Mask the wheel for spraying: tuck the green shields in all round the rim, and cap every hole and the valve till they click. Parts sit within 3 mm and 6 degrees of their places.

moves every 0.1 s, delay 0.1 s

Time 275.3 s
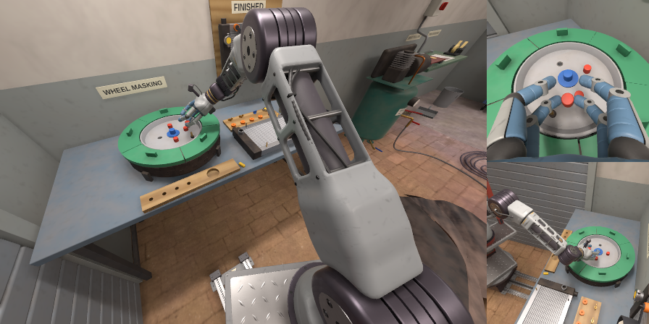C546 R434596416419559494493499600034t518475646i518525647m482516647r482482648e516516342

R443497487500508500500
R445505487500508500500
R451511488500507500500
R460515491500506500500
R469515493500505500500
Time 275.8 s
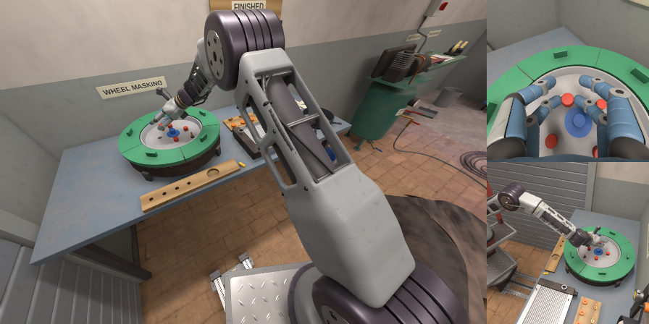C546 R407597410420559504505500600034t518475646i518525647m482516647r482482648e501516335

R478512495500504501500
R485507496
R493504498500501500500
hold
hold
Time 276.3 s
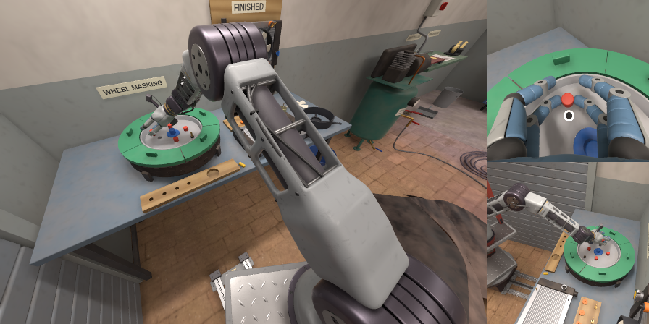C546 R398602408420559508510500599034t518475646i518525647m482516647r482482648e495520334

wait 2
R507501500500500501500
R514502500
R515503500500500501500
R510505499500500501500
R505507499
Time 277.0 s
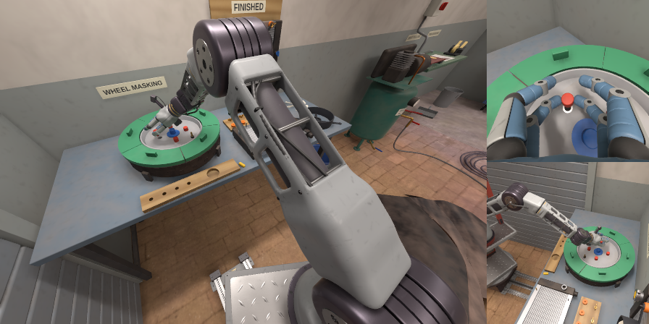C546 R403602408419558508510500599034t518475646i518525647m482516647r482482648e497518334

R502507500
R500505500
hold
hold
Rm500509500r500492500
Rm500516500r500486500
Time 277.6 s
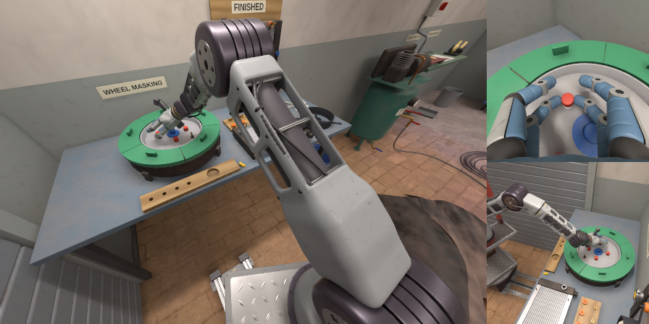C546 R404605408419557508510500599034t518475646i518525647m482517647r482482648e497518335

Rm500516499r500482499
Rm500508500r500493500
Rm500499499r500502499
Rm500496500
Rm500496500r500505500
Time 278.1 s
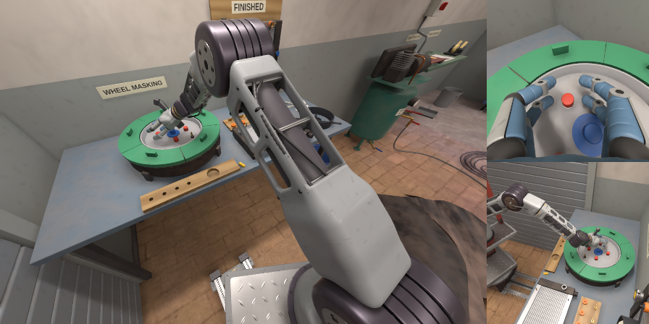C546 R404605408419558508510500599034t518475646i518525647m482530647r482470647e497518335

Rr500503500
hold
Rm500499500
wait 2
R500494500500500499500
R499488500500500497500
R498487500499500494500
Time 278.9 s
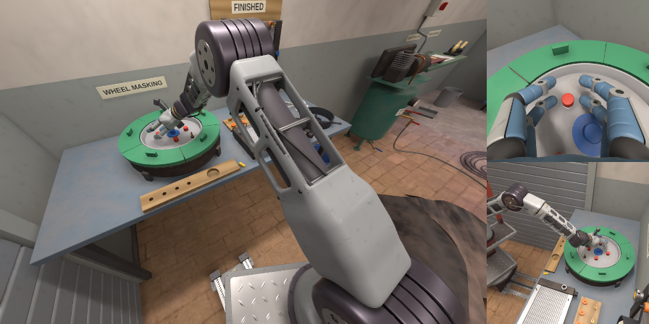C546 R404603408419558508510500599034t518475646i518525647m482526647r482474647e497517334

R498493500499500492500
R498497500499500492500
R497498500499500492500
R497499500499500491500
R498499500499500491500
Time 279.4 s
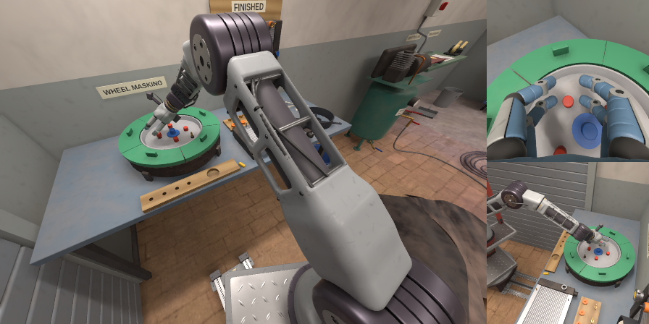C546 R403601408428569507510500599034t518475646i518525647m482526647r482474647e495517332

R498499500499500491500
R498499500499500491500
R497499499499500491500
R497499500499500491500
R497499500499500490500
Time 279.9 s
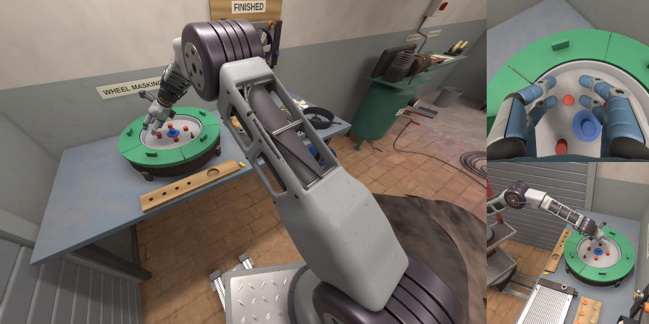C546 R402600408440580506511501599034t518475646i518525647m482526647r482474647e491520332

R498499500499500489500
R497499500500500490500
R498500500500500491500
R499500500499500493500
R499500500499500495500
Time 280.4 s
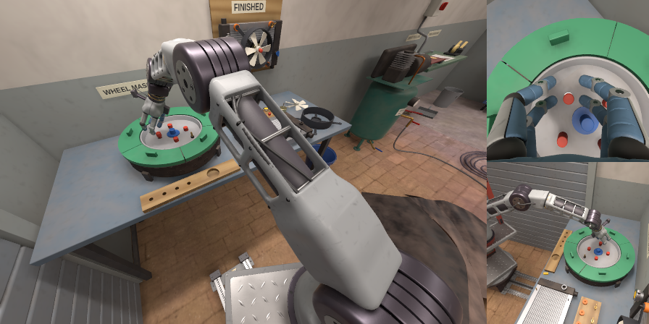C546 R401600408453588505511500599034t518475646i518525647m482526647r482474647e487525332

R499500500500500497500
hold
hold
hold
Rm500484500r500516500
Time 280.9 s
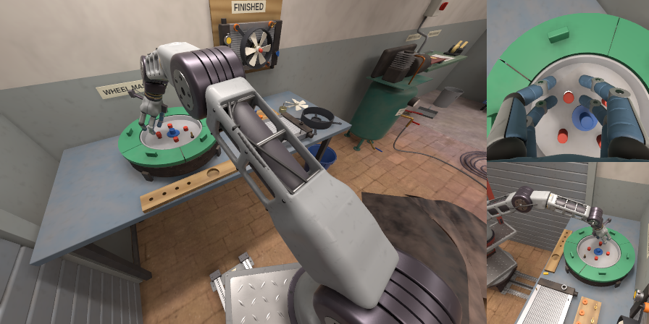C546 R401600408458591505511500599034t518475646i518525647m482526647r482474647e486527332

hold
Rm500484500r500516500
Rm500491499r500509499
hold
hold
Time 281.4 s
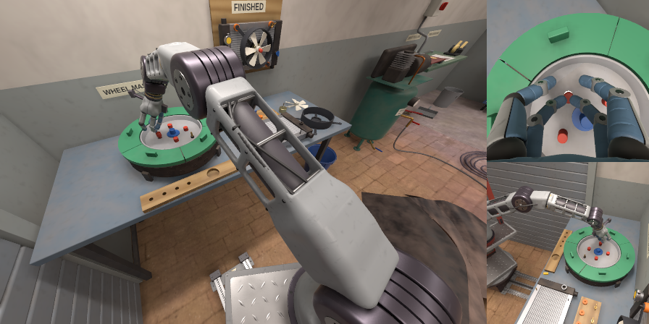C546 R401600408458591505511500599034t518475646i518525647m482509647r482491647e486527332

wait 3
R499504500
R499507500
R499509500
R500507500
R499506500
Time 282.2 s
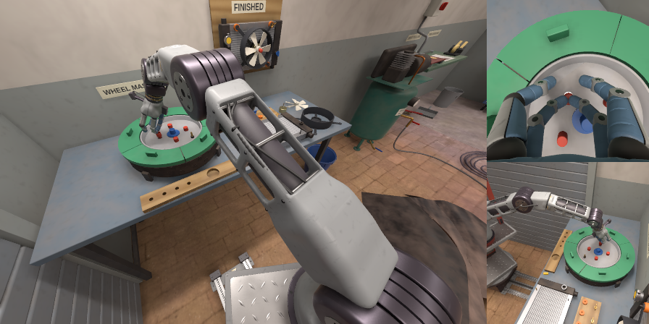C546 R401602408458591505511500599034t518475646i518525647m482508647r482492647e485528332

R500507500
R500509501m500501501
R500510501r500500501
R500510501m500503503
R500507500
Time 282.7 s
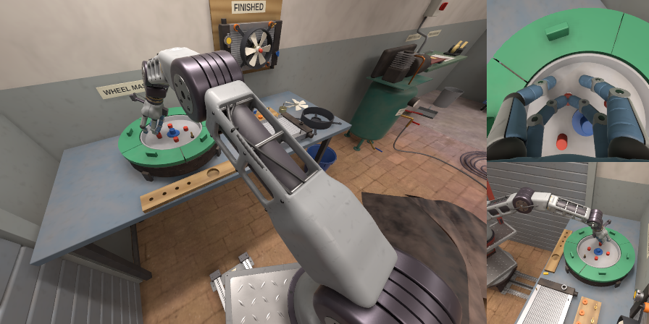C546 R400604408458591505511500599034t518475646i518525647m482508646r482492646e485530333

Rm500503503
hold
R500508500
R501509500m500501499
R501511500m500502499r500500499
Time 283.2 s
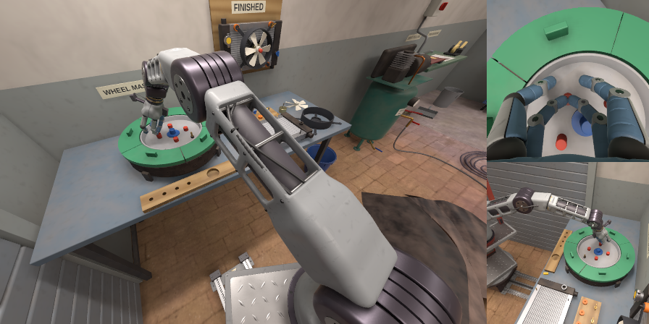C546 R400604408458591505511499599034t518475646i518525647m482507647r482492647e485529333

R501512500m500503498
R500514500r500498501
R500515500m500502500
R500517500m500500502r500496505
R500519500
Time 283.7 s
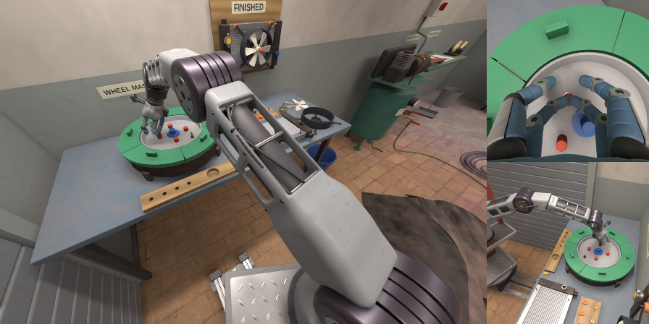C546 R400605408458591505511499599034t518475646i518525647m482510645r482494644e485530333

R501521500
Rm500496502r500496504
R500522500m500494502r500493506
Rm500492502r500492506
Rm500492501
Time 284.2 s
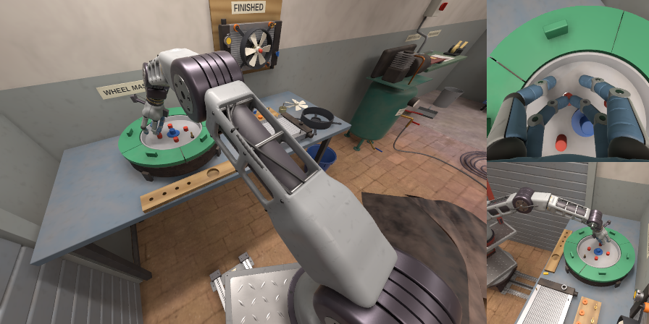C546 R400604409458591506511498599034t518475646i518525647m482508647r482493645e485530333

Rr500491505
R500521498m500495498r500491505
R499519497
R499518496
R499517496
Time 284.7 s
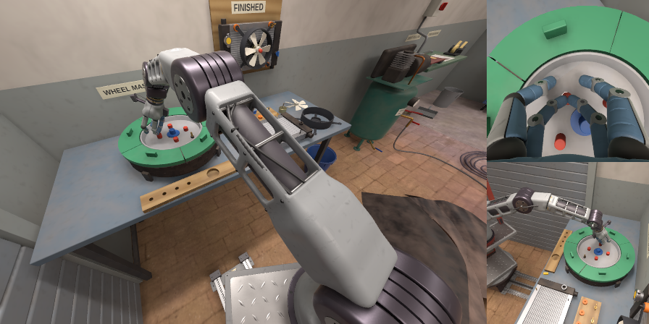C546 R401605408458591506511499599034t518475646i518525647m482505647r482491648e485530333

R500514498m500505500r500501499
R500516499m500507499r500501498
R500517499m500510498r500500497
R500517500m500510500
R501516500m500509503r500498502
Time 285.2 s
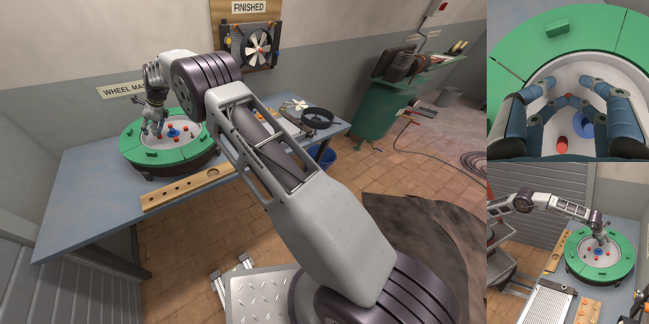C546 R400606408458591505511499599034t518475646i518525647m482508644r482493644e485530333

Rm500504505r500499505
hold
hold
R501509501
R500503500
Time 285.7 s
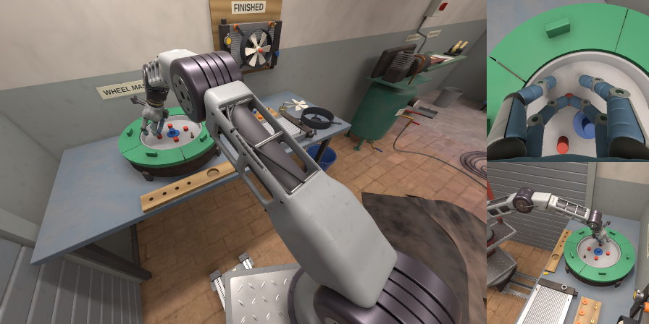C546 R400606408458591505511499599034t518475646i518525647m482509645r482494645e485529333

R499497500
R499492500m500498502r500495502
R499492500m500495501r500495501
R500495500m500496500r500498500
Rm500498499r500501499
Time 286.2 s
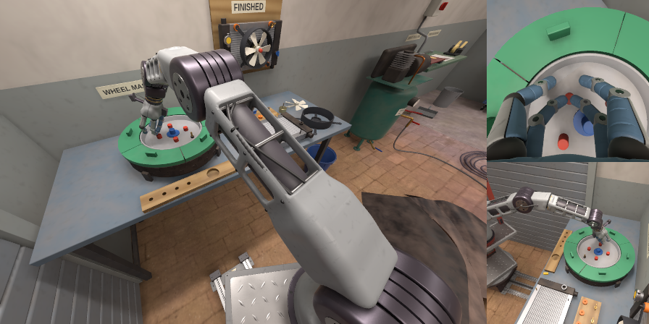C546 R400603407458591505511500599034t518475646i518525647m482508648r482490648e485528332

hold
R501499500t500504500i500496500m500514499r500489499
R506495499500498500500t500500501i500499500m500517500r500484500
R513490497500497500500t500496501i500503500m500519500r500482500
R526489494499494499500t500493500i500507500m500514500r500486500
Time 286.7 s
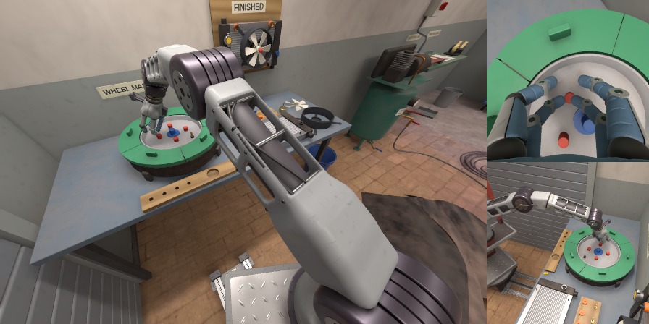C546 R402602407458591504509500600031t518477647i518523647m482519647r482481647e487525332

R539489490500491498500
R551490488500489498500
R556489486500487498500
R559492485500486497500
R560494484500486496500
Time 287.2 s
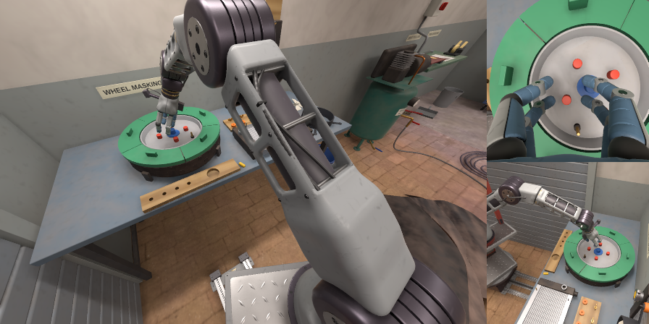C546 R425596401460592497491499600044t518470646i518530647m482530647r482470647e501506327

R560496485500487497500
R560499485499487499500
R561500486498487503500
R561501487496486508500
R560508487495486512500
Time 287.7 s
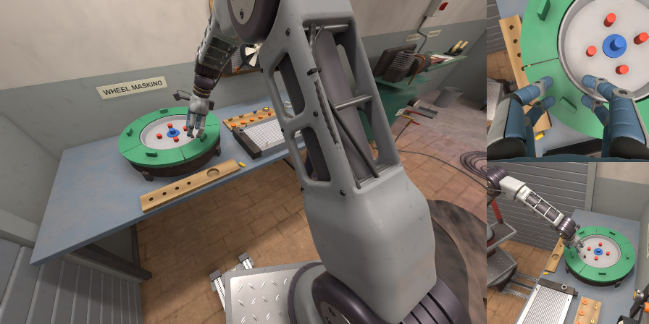C546 R454595393463592489470500595044t518470646i518530647m482530647r482470647e514496324

R558518488494486513500
R554528489494486512500
R550535490494486510500
R546538491494487509500
R542536492494488508500
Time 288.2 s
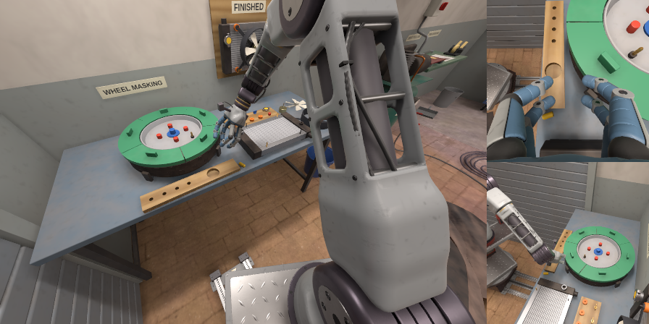C546 R486607385449580467445500583044t518470646i518530647m482530647r482470647e533501335

R535531494495490506500
R527525495496492505500
R520517496497494503500
R513512497498496502500
R506505499499498501500
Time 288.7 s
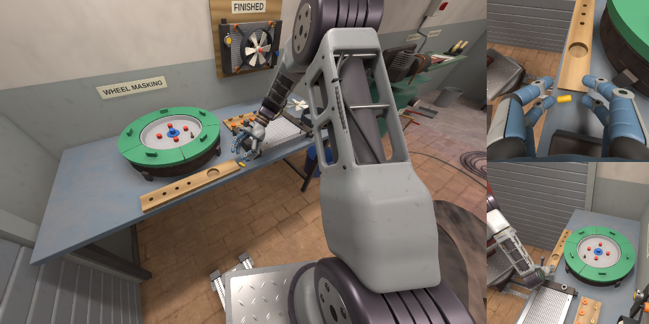C546 R500620382448572454434500575044t518470646i518530647m482530647r482470647e539510343

R502503500
hold
hold
hold
R498507497
R495513495
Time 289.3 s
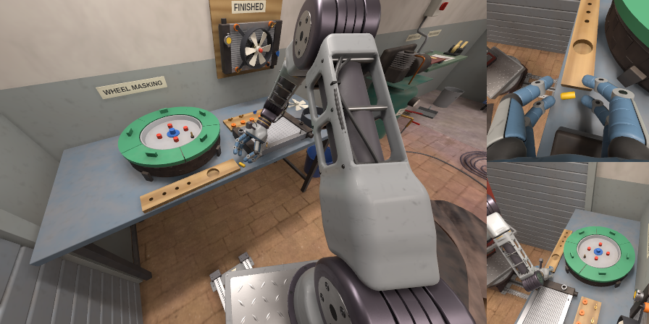C546 R502622382448571452432500574044t518470646i518530647m482530647r482470647e540511344

R494515495
R496513496
R497512496
R497510497
R498505498
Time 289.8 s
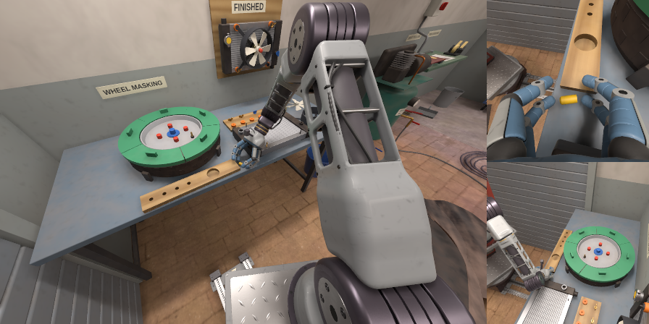C546 R499629379448571452432500574044t518470646i518530647m482530647r482470647e538514346

hold
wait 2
Rm500493500r500507500
Rm500495501r500505501
Rm500495501r500505501
Rm500494500r500506500
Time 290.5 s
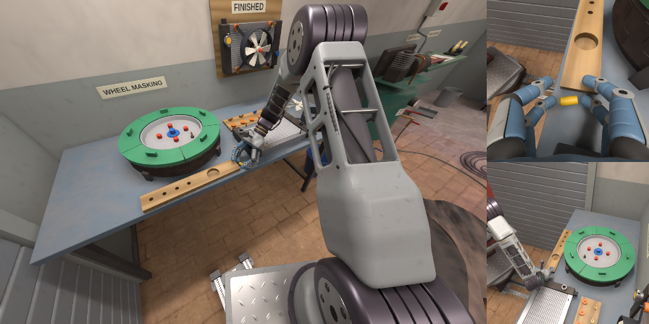C546 R499629379448571452432500574044t518470646i518530647m482526647r482474647e538515346

Rm500493500r500507500
Rm500493499r500507499
Rm500493499r500507499
Rm500492499r500508499
hold
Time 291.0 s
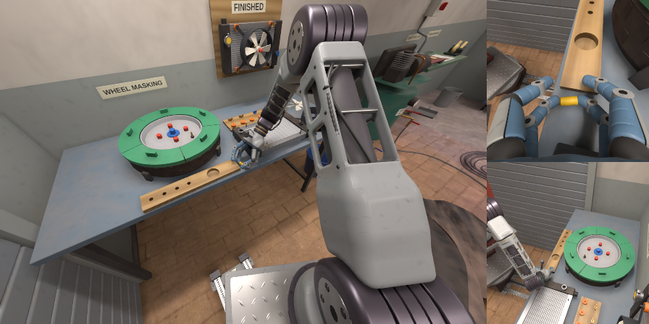C546 R499629379448571452432500574044t518470646i518530647m482521648r482479648e538515346

Rm500492498
hold
hold
R500492500500499500500
R498484500500497499500
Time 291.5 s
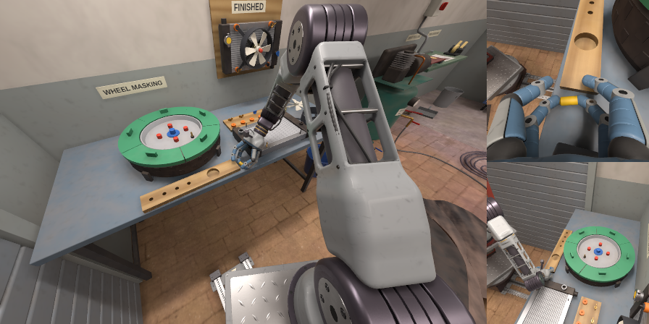C546 R499629379448571452432500574044t518470646i518530647m482520648r482479649e538514346

R493478499501492499500
R486480497501487499500
R480487494502483499500
R475495492502482498500
R475500492501483499500
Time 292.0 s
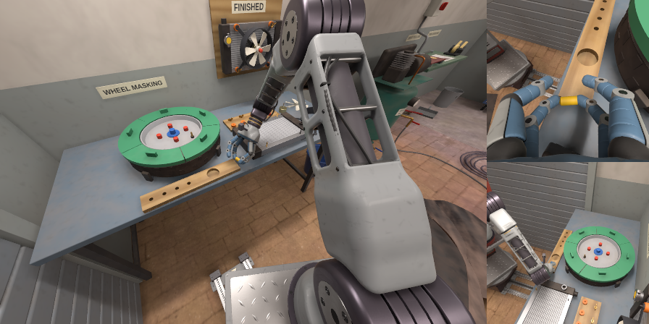C546 R493620377460573445419500558044t518470646i518530647m482520648r482479649e529512343

R477502493501485499500
R483506495501488500500
R488508496500491500500
R494506499500495500500
R498502500
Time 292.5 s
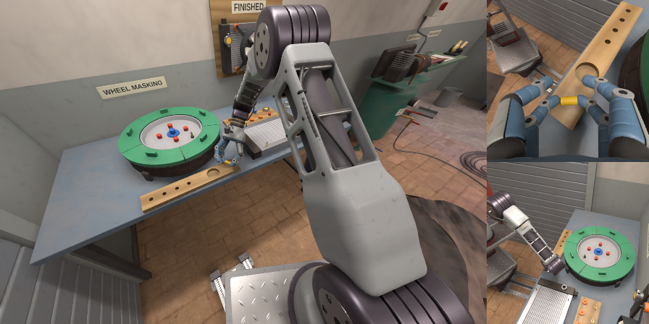C546 R484622374474574438408500539044t518470646i518530647m482520648r482479649e521515343

hold
hold
R500504499
R500507500
R500506500
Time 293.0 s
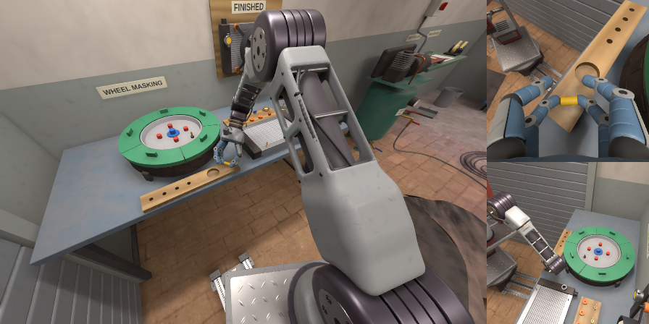C546 R484624374475574438407500538044t518470646i518530647m482520648r482479649e520517344

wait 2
Rm500506500r500493500
Rr500494500
Rm500505499
Rm500506500r500493500
Rm500506500r500492500
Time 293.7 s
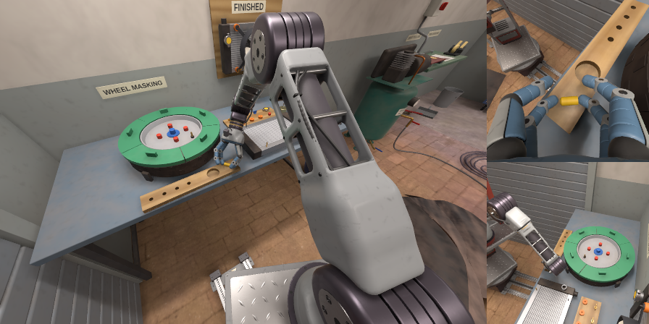C546 R484625374475574438407500538044t518470646i518530647m482525648r482475648e520517344

Rr500491501
Rr500491501
Rm500501500r500494501
Rr500497501
Rr500502501
Rr500507500
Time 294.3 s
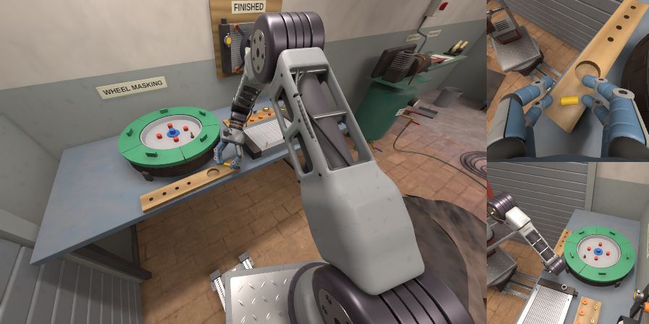C546 R484625374475574438407500538044t518470646i518530647m482531648r482466649e520517344

Rr500508500
R499499500t500499500i500501500m500500499r500503497
R500492500500501501500t500498500i500502500m500501499r500499496
R501485500499503503500r500497497
R504486499497509506500r500497499
R506493499495515510500
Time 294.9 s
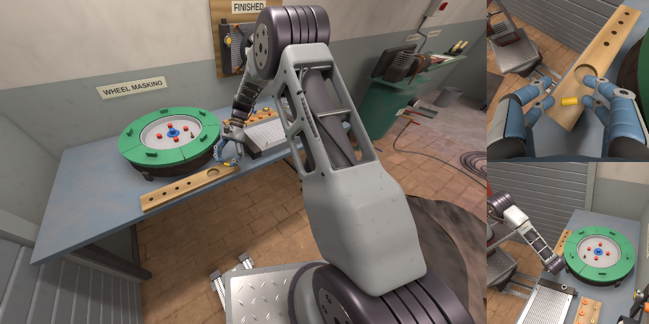C546 R484621374471573438409498541047t518469646i518532647m482531647r482469646e521515343

R508496499494521514500
R509498499493526515500
R509499498493530514500
R509499497494531513500
R509499496494532510500
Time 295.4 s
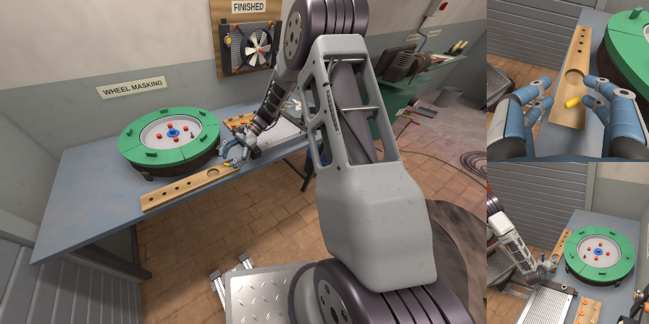C546 R487619373431555453437486577047t518468646i518532647m482532647r482468646e535512344

R508499496494533508500
R507499496494533506500
R507498497494533503500
R505498498494532501500
R503498499494529499500
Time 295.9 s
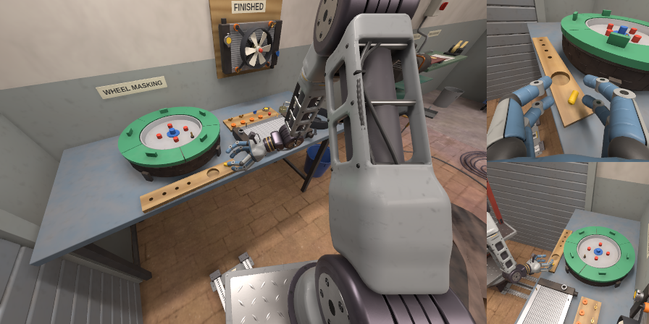C546 R490618373410543502498492600047t518468646i518532647m482532647r482468646e547503338

R501499501494525498500
R500499503495520498500
R499500503496514499500
R499500502497510499500
hold
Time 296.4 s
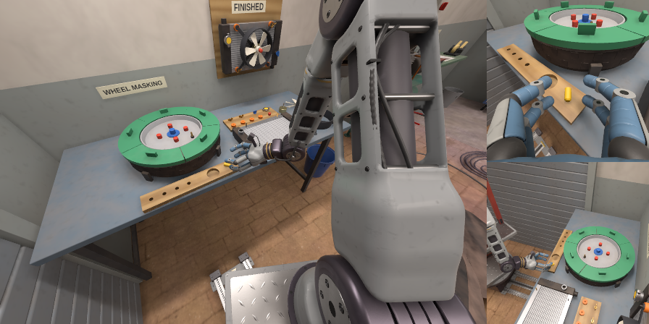C546 R491618374416547527531500595047t518468646i518532647m482532647r482468646e544497333

hold
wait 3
Rt500503501i500496500m500496500r500503501
Rt500507501i500495500m500495500r500506501
Rt500505500i500495500m500494500r500509500
Rt500506500i500495500m500494500r500505500
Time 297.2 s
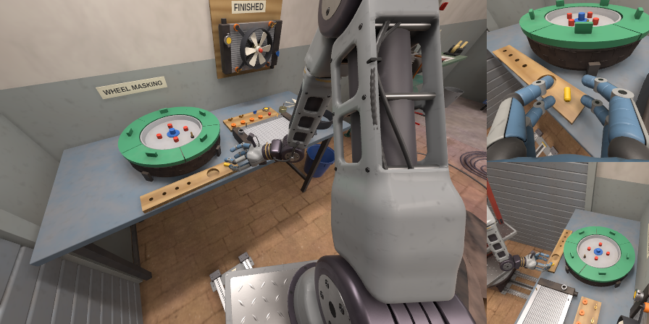C546 R491618374416547528532500595038t518474647i518528647m482527647r482473647e544497332

Rt500504500i500495500m500495500r500505500
Rt500503499i500497499m500497499r500503499
Rt500506498i500492498m500492498r500509498
Rt500501500i500499500m500499500r500501500
R497503501i500499501
